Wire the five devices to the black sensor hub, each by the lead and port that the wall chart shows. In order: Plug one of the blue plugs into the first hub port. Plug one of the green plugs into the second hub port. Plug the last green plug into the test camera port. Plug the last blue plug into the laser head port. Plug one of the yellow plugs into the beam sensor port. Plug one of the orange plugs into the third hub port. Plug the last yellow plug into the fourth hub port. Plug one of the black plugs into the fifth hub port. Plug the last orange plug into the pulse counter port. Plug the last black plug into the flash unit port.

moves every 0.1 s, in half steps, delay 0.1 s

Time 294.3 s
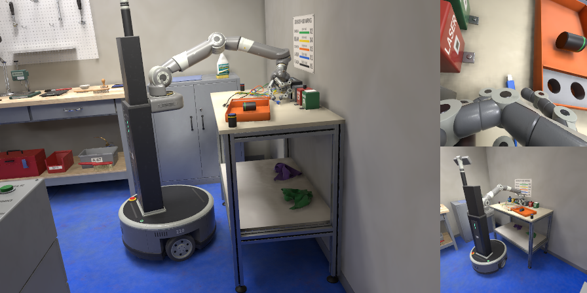C518 R572602760478575437403475505017t500483667i530447561m500523678r470446560e492525815

R500518494
R500510497
R500506500
R500504500m500500501
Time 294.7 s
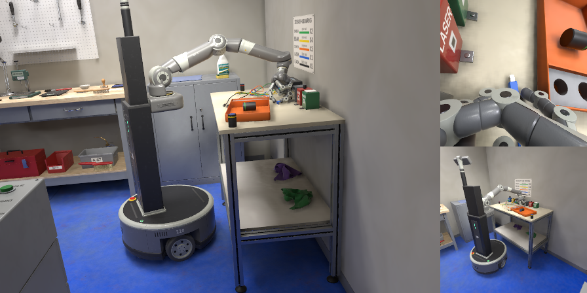C518 R573605759478575437403475505016t500483667i530447561m500523678r470446560e494527814

hold
Rt500501497
Rt500499497
Rt500510496m500493500
Rt500515498m500490500
Rt500513500m500492499
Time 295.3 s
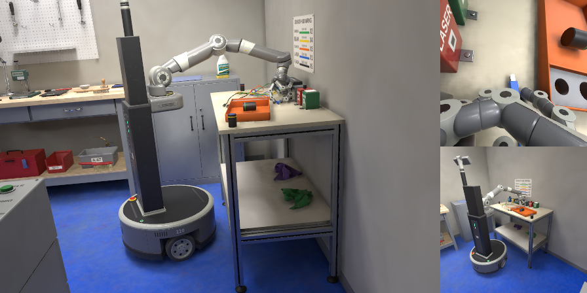C518 R573606759478575438403475505013t500485664i530447561m500521679r470446560e494527814

Rt500516498m500491498
Rt500518495m500486495
Rt500522490m500483494
Rt500523487
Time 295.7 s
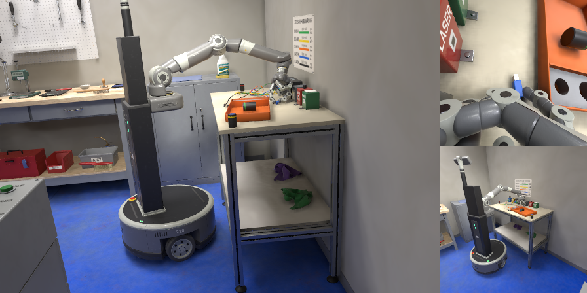C518 R573606759478575437403475505007t500495667i530447561m500525681r470446560e494527814

Rt500519489
Rt500513491
hold
hold
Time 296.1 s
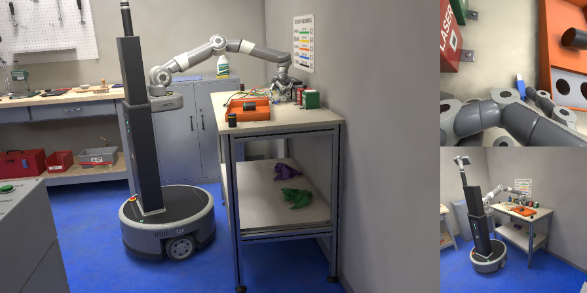C518 R573606759477575438403475505007t500499667i530447561m500529682r470446560e494527814

R499494499
R499486499
R499474499
R500466497
R500462494499502499500
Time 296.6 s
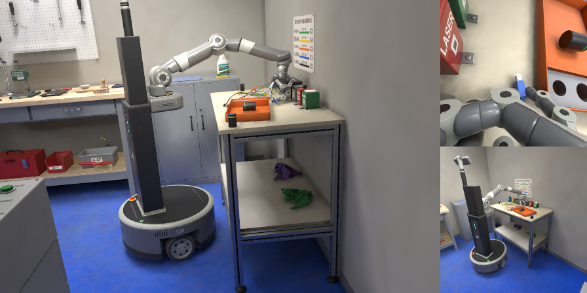C518 R573603759478575438403475505007t500499667i530447561m500529682r470446560e493526814

R498460489497504500500
R491456478496510498500
R484456468493516498500
R478468455492518500500
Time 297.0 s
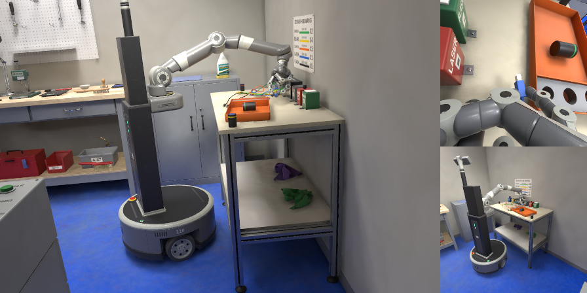C518 R572594756476574437403477510007t500499667i530447561m500529682r470446560e492523813

R470482446493518501500
R466488439494514500500e498482480
R466490439494508500500e495476483
R467494441496506501500e491476481
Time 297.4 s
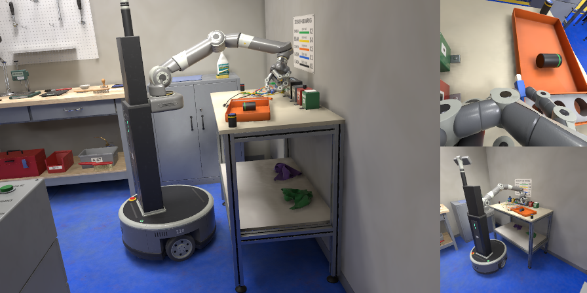C518 R566588745468571437405478523007t500499667i530447561m500529682r470446560e492521809

R467496441e491476484
R467496438
R468496439
R468498439
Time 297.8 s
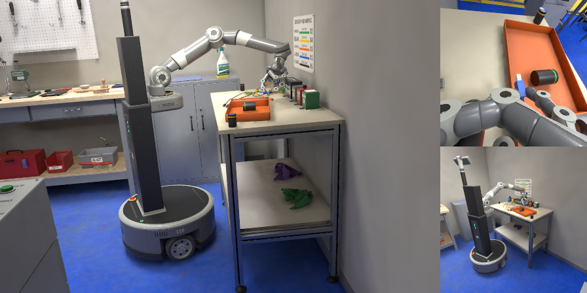C518 R558587731466570437406478526007t500499667i530447561m500529682r470446560e490515805

R467498438
R467498438
R470498441
R472500449
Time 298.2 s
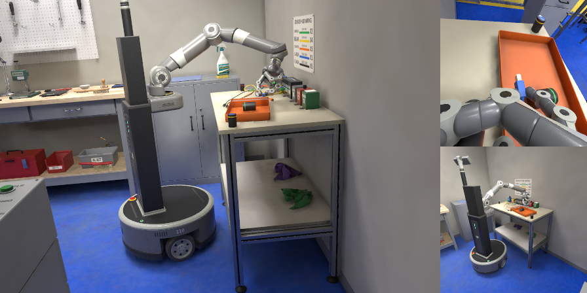C518 R551587717466570437406478526007t500499667i530447561m500529682r470446560e488511801

R478498458
R486498470
R488500478
hold
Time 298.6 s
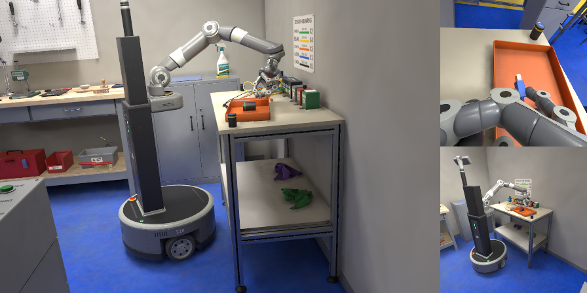C518 R546587708466570437406478526007t500499667i530447561m500529682r470446560e487508798

R497500497
R500500500
hold
hold
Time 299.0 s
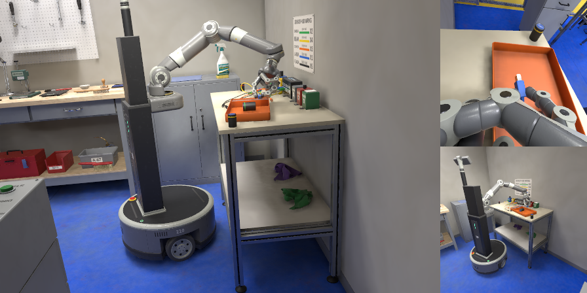C518 R545587707466570436406478526007t500499667i530447561m500529682r470446560e487508797

R509498516
R518496535
R528494553
R536494565
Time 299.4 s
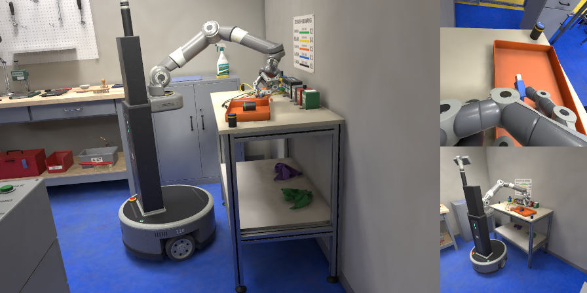C518 R547586710467570436406478526007t500499667i530447561m500529682r470446560e487509799

R545494573
R551494576
R556494576
R559494570507498499500
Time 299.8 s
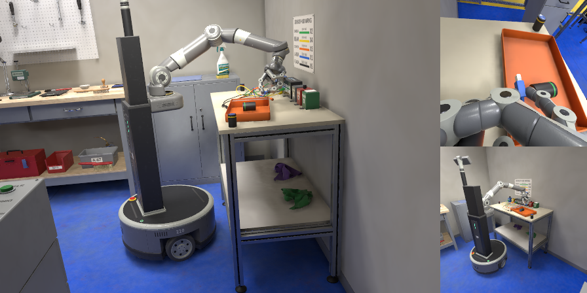C518 R557585726467569436406478525007t500499667i530447561m500529682r470446560e490514804

R560494556527486494500e507502469
R555494539547474489500
R542490521557466482500
R529494511560462480500
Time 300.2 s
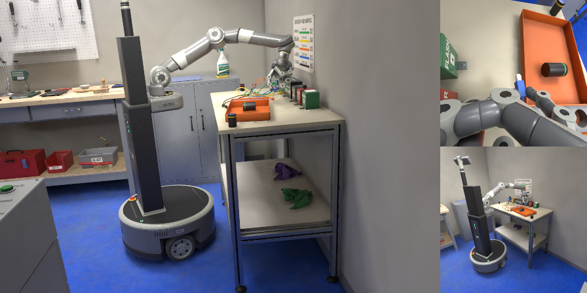C518 R570584740475581447403478512007t500499667i530447561m500529682r470446560e492516799

R518496505560460474500
R513498499559458470500
R507500496555458465500
R506502495552458462500
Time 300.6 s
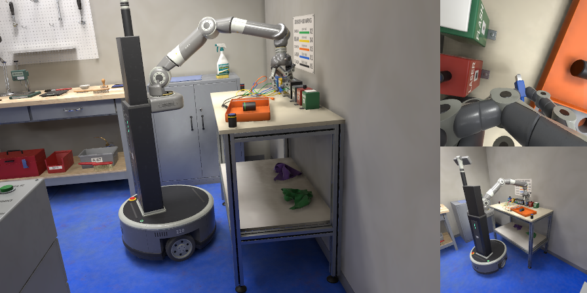C518 R576584742501599485403497476007t500499667i530447561m500529682r470446560e482501784

R503506492550458460500
R501510486546460458500
R498514486543462455500
R498518486542464451500
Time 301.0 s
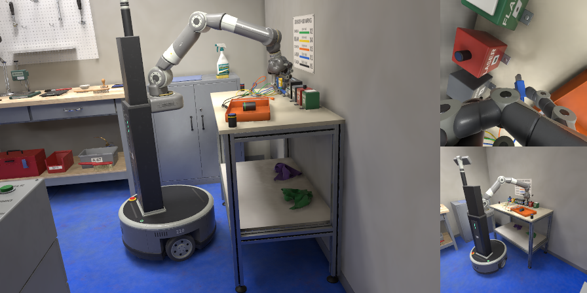C518 R577586742527593525420536452007t500499667i530447561m500529682r470446560e473494764

R499520484539468451500
R502520482536472450500
R508522485532476452500
R512524486529480454500
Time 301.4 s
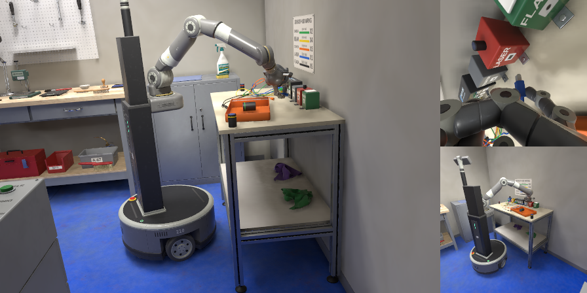C518 R578589740545568557452573451007t500499667i530447561m500529682r470446560e468501742

R519524491521488467500
R523520495512496483500
R520512501505498493500
R515508502
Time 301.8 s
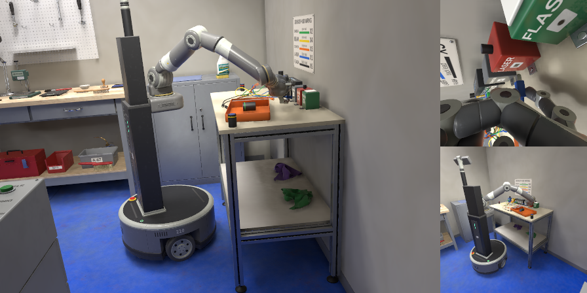C518 R582594738552547571476588460007t500499667i530447561m500529682r470446560e469514729

R508506500
hold
hold
hold
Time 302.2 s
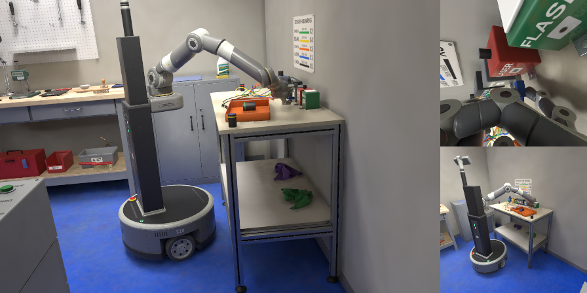C518 R585595739552546572477589460007t500499667i530447561m500529682r470446560e471517728

hold
R504500499510498496500
R509502498519498496500
R510504496514498498500
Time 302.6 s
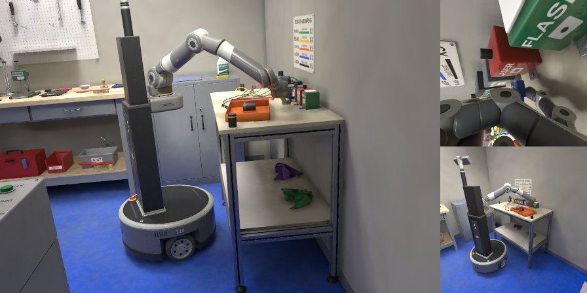C518 R585595739553543573478590462007t500499667i530447561m500529682r470446560e471519727

R510500502
R507498502501500499500
R507500499503500500500
R506502497508500500500
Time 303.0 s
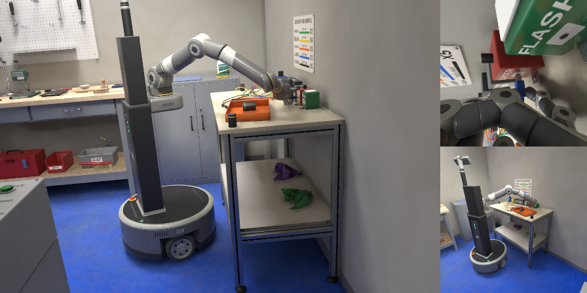C518 R587595738552538576480593468007t500499667i530447561m500529682r470446560e472524725

R504502499511500500500
R504502499511502500500
R504502499508502500500
R506500500501500499500
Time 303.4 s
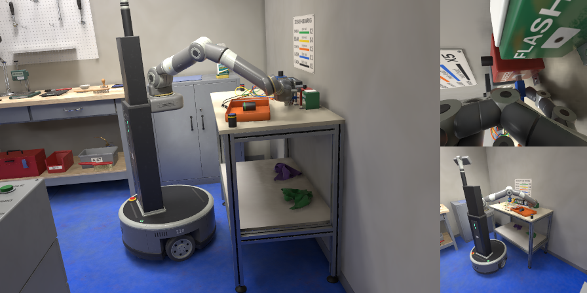C518 R588595738552533579479594475007t500500666i530447561m500530682r470446560e474528724

R507500502496500498500
R507500502494500500500
R506498500494500500500
hold
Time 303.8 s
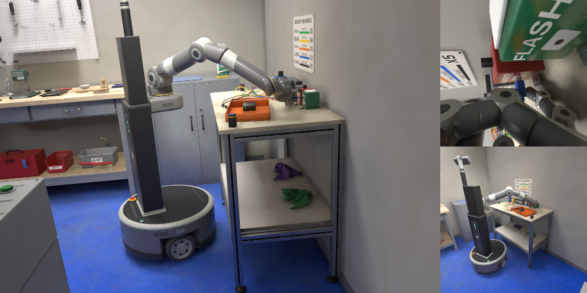C518 R589595738552533578479594474007t500500666i530447561m500530682r470446560e474528724

R501500501
hold
hold
Rt500477509m500504500
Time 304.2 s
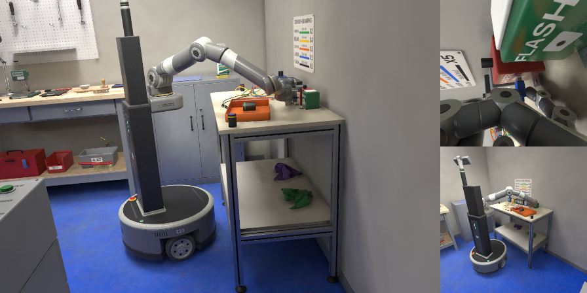C518 R589595738552534578479594473007t500500666i530447561m500530682r470446560e474527725

Rt500483505m500508498
Rt500488500m500508498
Rt500489499m500508497
Rt500497498m500500498
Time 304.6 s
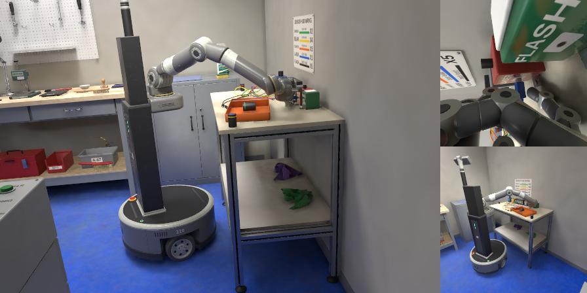C518 R589595738552534578479594473026t500486670i530447561m500535680r470446560e474527725

Rt500501498m500498499
R500500500t500504498m500496499
Rt500504498m500498500
hold
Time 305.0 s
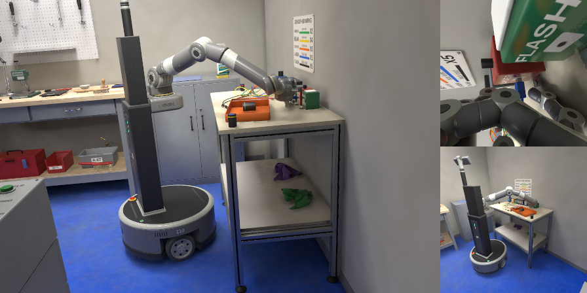C518 R589595738552534578479594473028t500484668i530447561m500535678r470446560e474527725

Rt500502499
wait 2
R493500504496500498500
R484502506492502497500
R481502506489502497500e477466499
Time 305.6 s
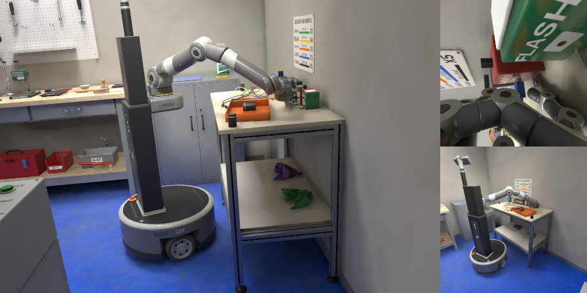C518 R588596738553535578480594472025t500486666i530447561m500534678r470446560e474526725

R483502508486502497500
R486502505486502497500
R491500505490502498500
R496500501496502498500
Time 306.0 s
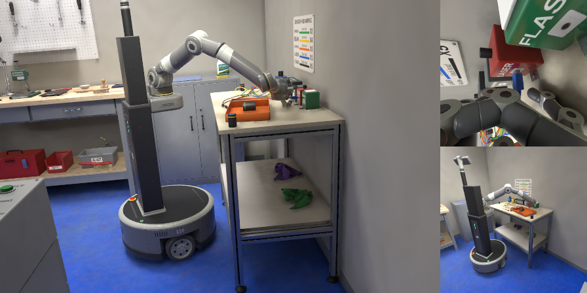C518 R585596740555540573482591463024t500487666i530447561m500534678r470446560e469519725

hold
hold
hold
Rt500515496m500492502
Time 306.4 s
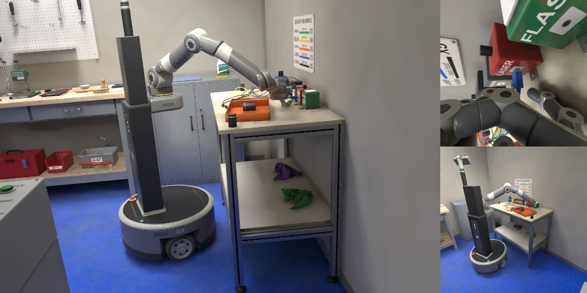C518 R584596740556541572482591462024t500487666i530447561m500534678r470446560e468517726

Rm500483495
Rt500512497m500482495
Rt500505499m500483494
Rm500484493
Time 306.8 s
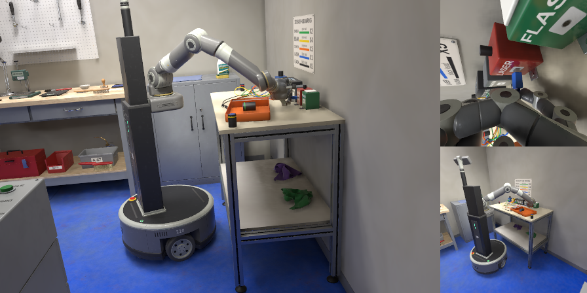C518 R584596740556541572482591462000t500500663i530447561m500519675r470446560e468517726

Rm500484493
Rm500484493
Rm500484493
Rt500502499
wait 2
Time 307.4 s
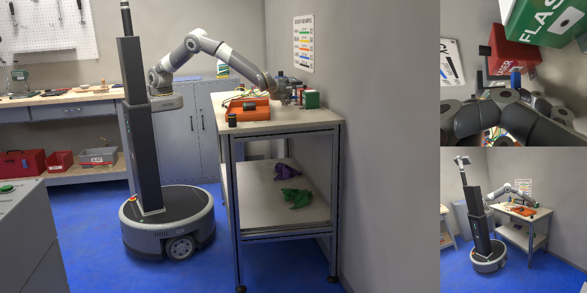C518 R584597740556542572482591462000t500499664i530447561m500516674r470446560e468517726

R504498502
R508498503
R513498502
R517498501
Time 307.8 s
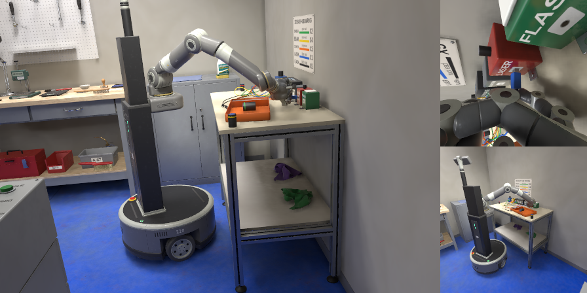C518 R584597740556542572482591462000t500499664i530447561m500516674r470446560e469517726

R521498502
R524498502
R525498504t500502499m500484493
R524496505
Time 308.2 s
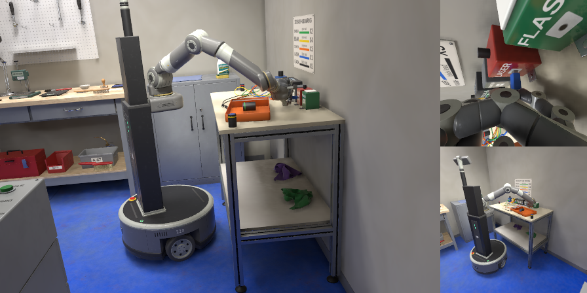C518 R585597739555542572481590462000t500499663i530447561m500516674r470446560e470519726

R522496507t500502499
hold
hold
hold
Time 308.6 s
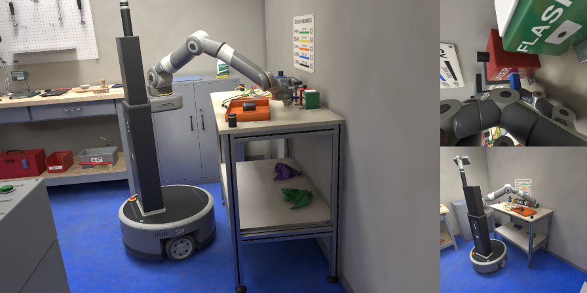C518 R587597739555542572481590462000t500500663i530447561m500517674r470446560e471520726

Rt500485504m500503498
Rm500507498
Rt500486503m500507498
Rt500488500m500510500
Rt500487501m500511502
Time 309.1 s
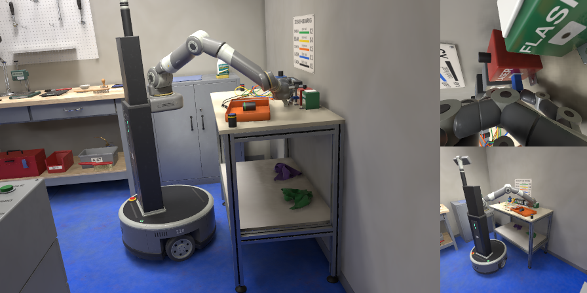C518 R587596739556542572481590462008t500492663i530447561m500523671r470446560e471520726

Rt500494502m500507504
Rt500498503m500499503
Rm500492503
Rt500501502
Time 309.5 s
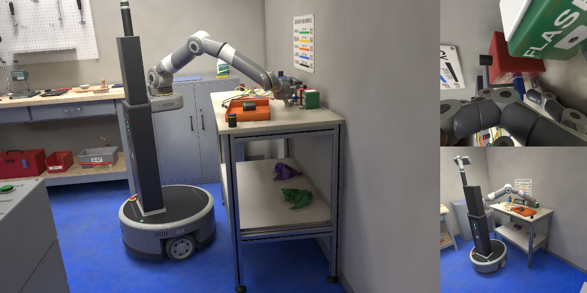C518 R589597740556542572482591462026t500481665i530447561m500531673r470446560e472520727

Rm500491501
Rt500501501m500487498
Rm500485495
Rm500487495
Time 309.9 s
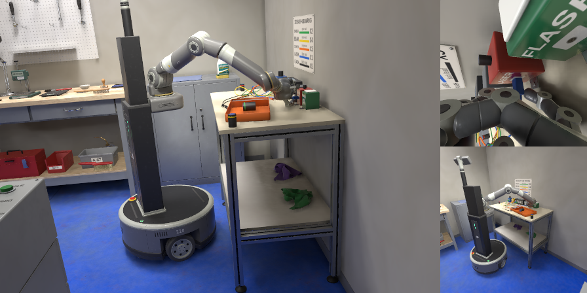C518 R589597740556542572482591462021t500482667i530447561m500527676r470446560e471520727

Rm500490496
Rm500494496
Rm500496496
R496494496m500498497
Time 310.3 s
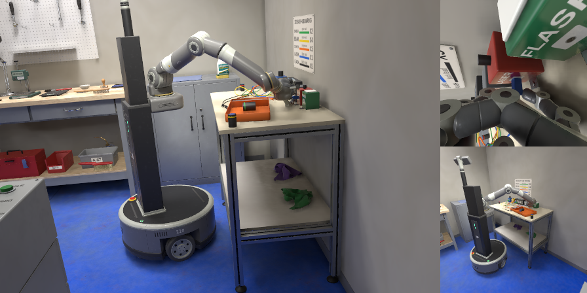C518 R589597740556541572482591462018t500483667i530447561m500524675r470446560e471520726

R492492488m500496496
R484488482m500494496
R481482482m500491496
R479480486497498500500m500494500
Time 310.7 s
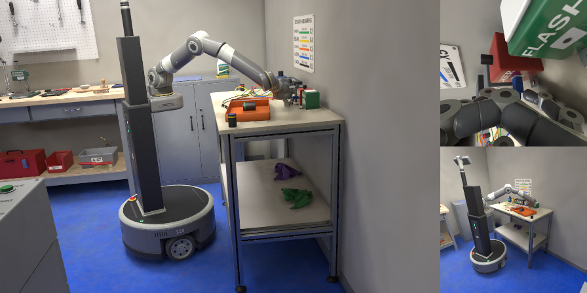C518 R587595738556541572482591462018t500483667i530447561m500524672r470446560e470519726

R478480493494496497500m500497503
R477480505486492488500
R477480516478486482500m500500503
R479486525474482481500m500502503
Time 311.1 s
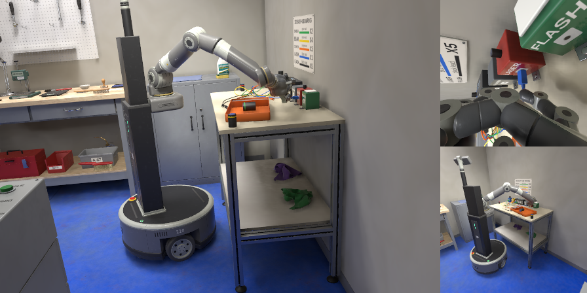C518 R583591737556543571487589456012t500483667i530447561m500519673r470446560e466514726

R483492532473480479500m500502503
R486494538471478478500m500503503
R488494541470476476500
R488496543468474475500
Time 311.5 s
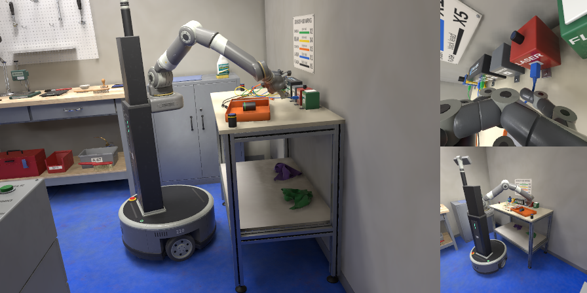C518 R578588743553548569510578438015t500483667i530447561m500521677r470446560e462507729

R490500545466472472500
R490500548464468470500
R488500549460464469500
R487500553456456464500
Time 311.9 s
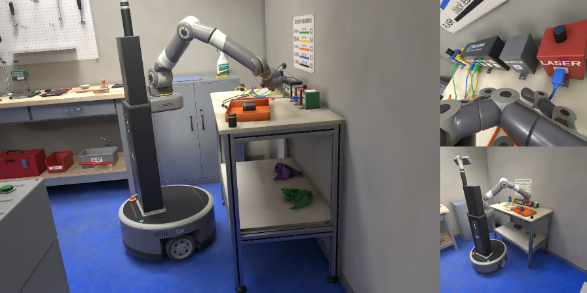C518 R576588754550555567540554426016t500483667i530447561m500523678r470446560e460501732

R485500557451450461500e488480514
R486502556449446460500e489480515
R486502556452444460500
R491500558453442461500
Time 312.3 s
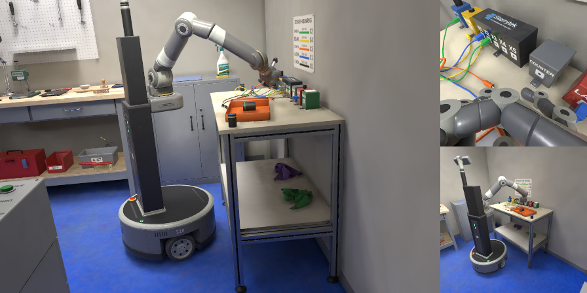C518 R573589765544565562577510437016t500483667i530447561m500523678r470446560e457496736

R491500555455440463500
R494498552456436464500
R495496551457436466500
R499496552457434466500
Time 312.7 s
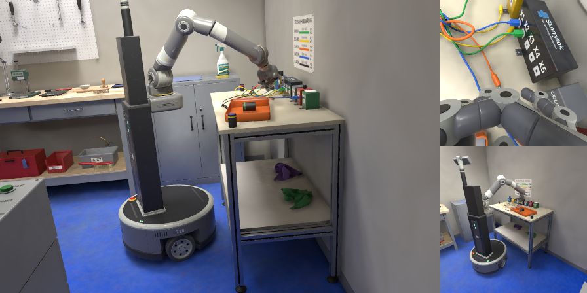C518 R570589778536574557593468483016t500483667i530447561m500523678r470446560e457493740

R499494552459432467500
R502494550463432472500
R505492547466434475500
R505492544470438476500
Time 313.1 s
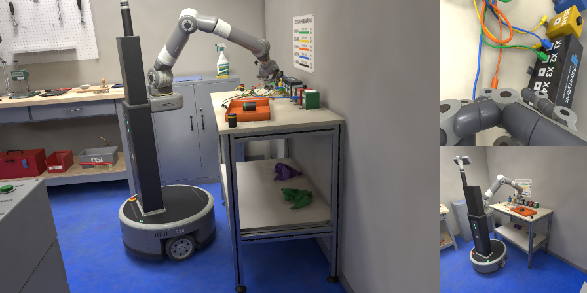C518 R570588789528582550575449542016t500483667i530447561m500523678r470446560e460492745

R505490544474442478500
R505490544477444481500
R507492543477446484500
R507492546478446485500
